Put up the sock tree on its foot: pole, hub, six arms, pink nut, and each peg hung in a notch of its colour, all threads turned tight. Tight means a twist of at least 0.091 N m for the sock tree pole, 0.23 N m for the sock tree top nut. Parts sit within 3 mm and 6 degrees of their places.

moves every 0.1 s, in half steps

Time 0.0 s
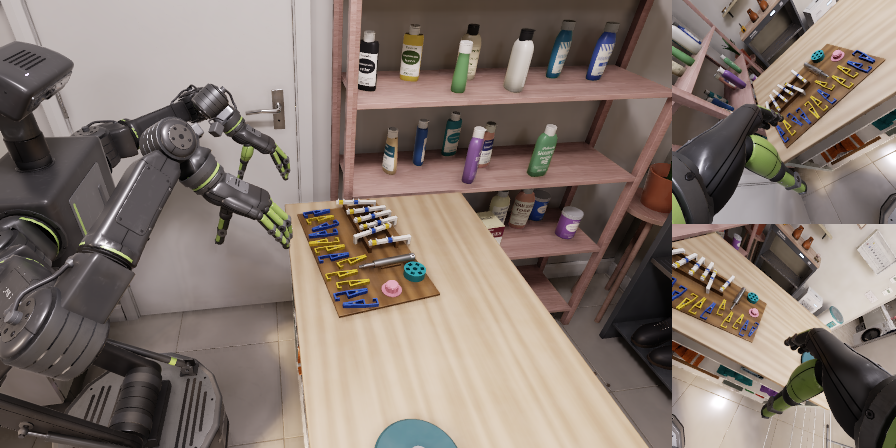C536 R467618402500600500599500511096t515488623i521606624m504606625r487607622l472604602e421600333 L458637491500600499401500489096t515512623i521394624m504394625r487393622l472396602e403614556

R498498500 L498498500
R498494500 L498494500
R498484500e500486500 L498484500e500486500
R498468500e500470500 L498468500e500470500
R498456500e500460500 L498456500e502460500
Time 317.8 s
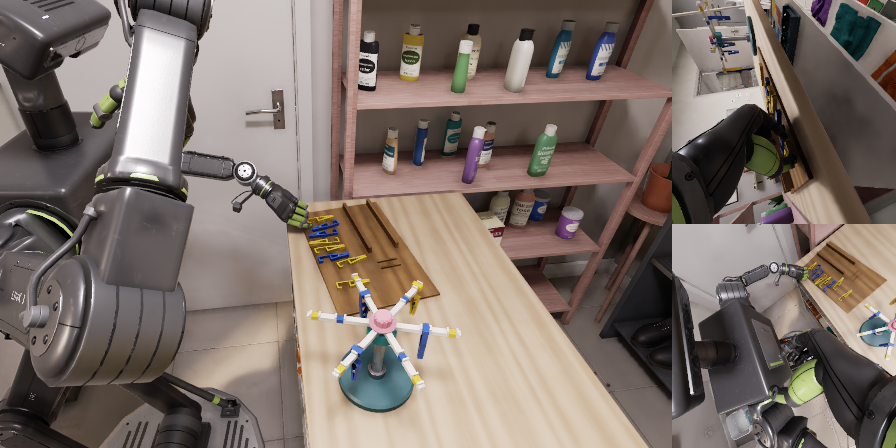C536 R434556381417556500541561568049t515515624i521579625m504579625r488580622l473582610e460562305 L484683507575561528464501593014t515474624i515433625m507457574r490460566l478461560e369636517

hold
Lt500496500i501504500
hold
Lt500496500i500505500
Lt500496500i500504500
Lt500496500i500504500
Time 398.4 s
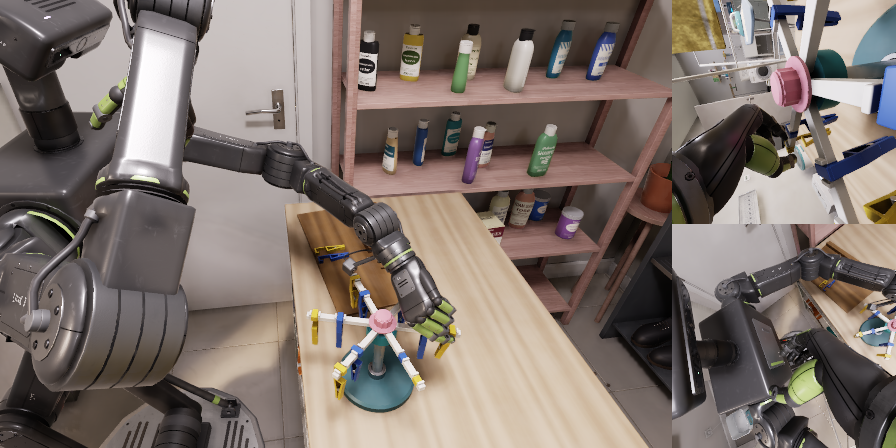C536 R434556380417556500541560568049t515515624i521579625m504579625r488580622l473582610e460562304 L554645373578562491515495599014t515474625i515432626m507456569r490458560l478459555e476612461

Lm499500505r500500502l501502504
Lm499500502l501502503
Lm500500502r500500502l501501503
L496496503r500500502l500500502
L496488503
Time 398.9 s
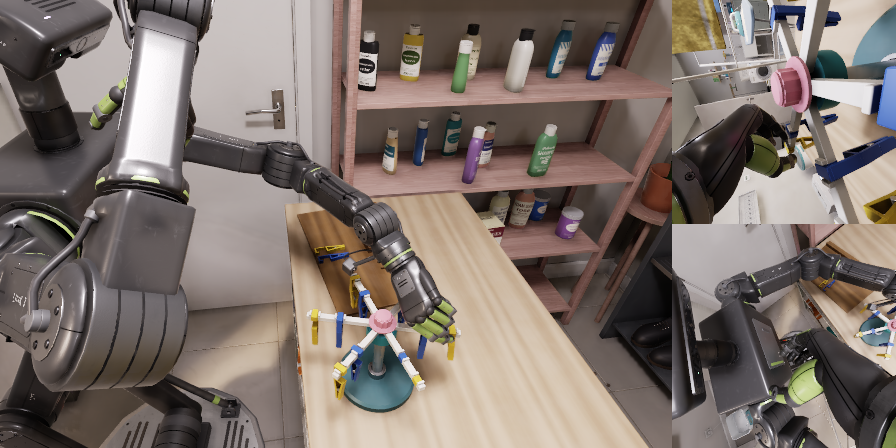C536 R434556380417556500541560568049t515515624i521579625m504579625r488580622l473582610e460562304 L553644373578562491515495599014t515474625i515433625m507457573r490458563l479461559e476612461

L496480503r499500502
L496478501
L496478501
L496484503r500501501
hold
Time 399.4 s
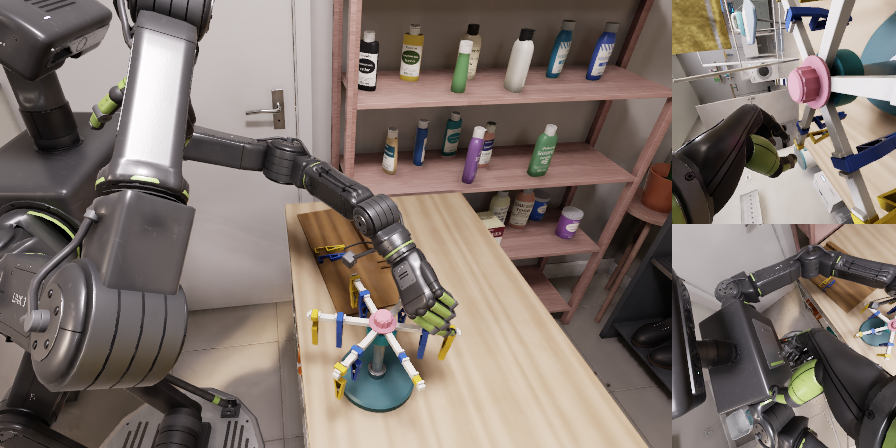C536 R434556380417556500541560568049t515515624i521579625m504579625r488580622l473582610e460562304 L553640373578562491515495599014t515474625i515433625m507457574r490459565l478461559e476610462

L498498502
Lr500501501
hold
hold
Le494524491
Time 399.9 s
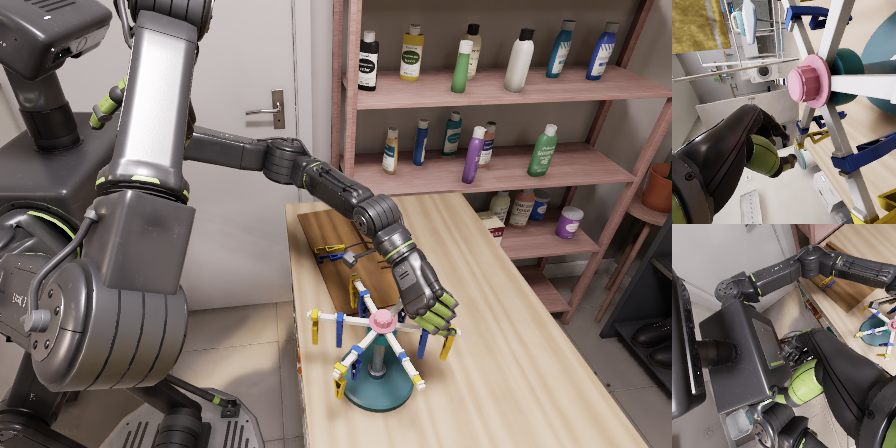C536 R434556380417556500541560568049t515515624i521579625m504579625r488580622l473582610e460562304 L554640373578562491515495599014t515474625i515433625m507457574r490460566l478461559e476610462

L496498501e488544482
Le486548478
Le485544474
Le484540472
Le484536471
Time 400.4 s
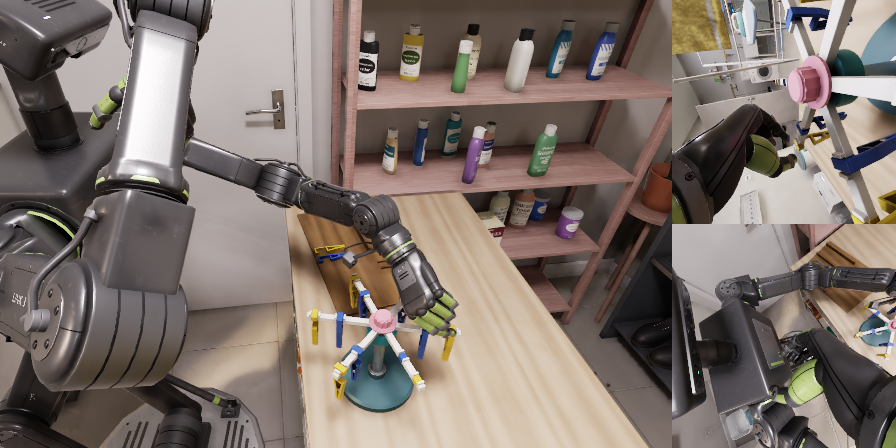C536 R434556380417556500541560568049t515515624i521579625m504579625r488580622l473582610e460562304 L553640373578562491515495599014t515474625i515433625m507457574r490460566l478461559e472622456

Le482536469
Le479534465
L496498503e484524471
hold
hold
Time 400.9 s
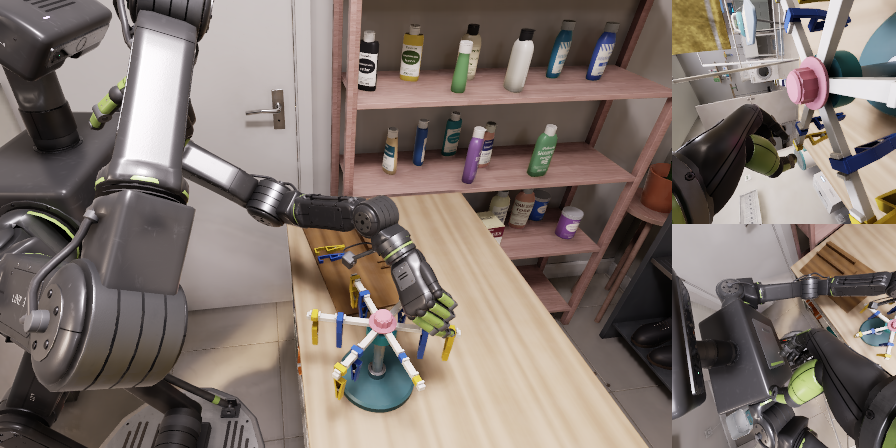C536 R434556380417556500541560568049t515515624i521579625m504579625r488580622l473582610e460562304 L553640373578562491515495599014t515474625i515433625m507457574r490460566l478461559e468629449

hold
L495488515e506494519
L488478533e508492541
L479474557e501502559
L471472579498500502500
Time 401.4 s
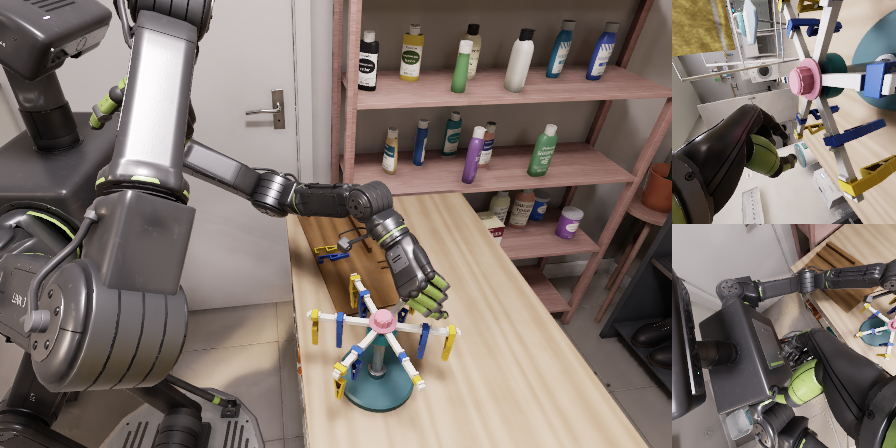C536 R434556380417556500541560568049t515515624i521579625m504579625r488580622l473582610e460562305 L550636382578562491515495599014t515474625i515433625m507457574r490460566l478461559e469629458

L465482592
L462490599499498504500
L461498601499496506500
L459502602499496506500
L456506600501494506500
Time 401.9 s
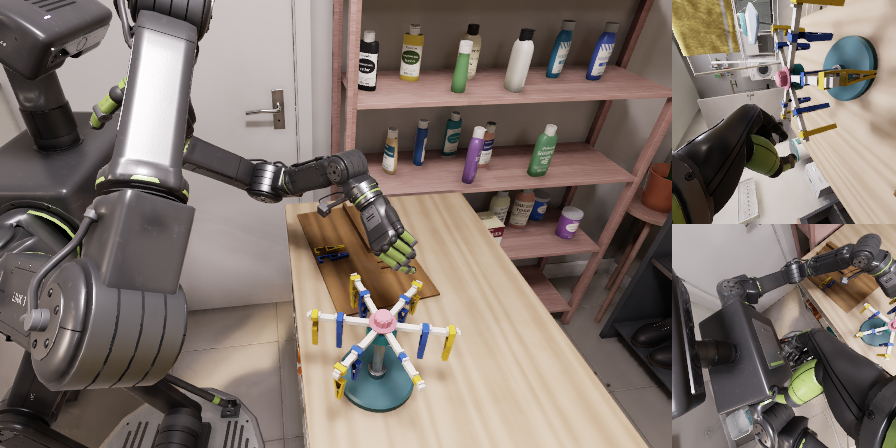C536 R434556381417556500541560568049t515515624i521579625m504579625r488580622l473582610e460562304 L540635409576565493512497599014t515474625i515433625m507457574r490460566l478461559e462635480

L456510598501494504500
L454514597499492504500
L452518597499490504500
L451522595500490502500
L451526591500488500500e423514566
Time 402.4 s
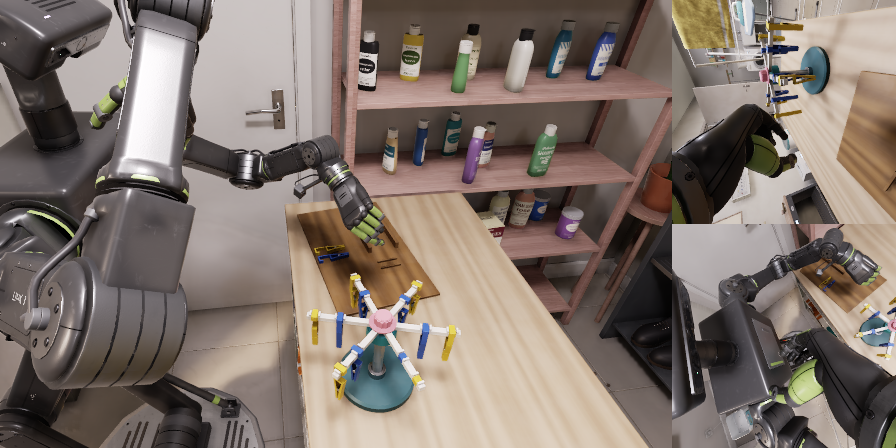C536 R434556381417556500541560568049t515515624i521579625m504579625r488580622l473582610e460562304 L528640436575566499504498600014t515474625i515433625m507457574r490460566l478461559e446639502

L448528588500486498500e414514562
L445532584501486496500
L442538581501486494500
L440542577499484494500
L438548571499484494500
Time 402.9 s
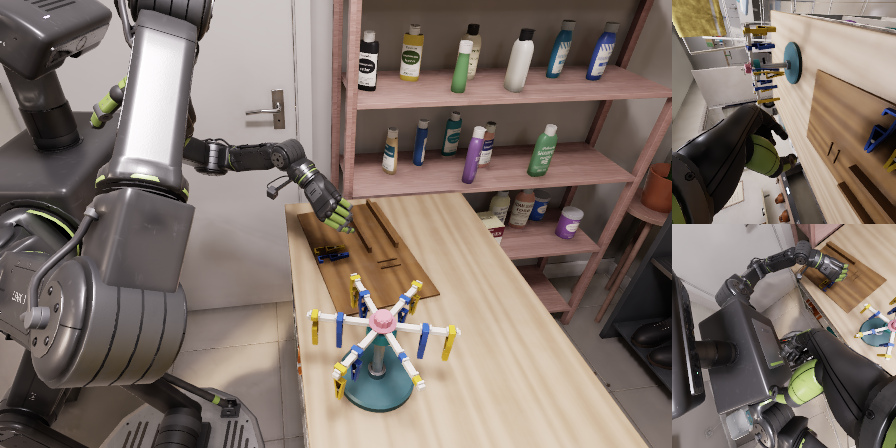C536 R434556381417556500541560568049t515515624i521579625m504579625r488580622l473582610e460562304 L512651460577563509489499599014t515474625i515433625m507457574r490460566l478461559e418639519

L437554563499484494500e390484534
L435564553499484496500e391492517
L433570544499484496500e396500500
L438576526500486498500
L445576511500488498500
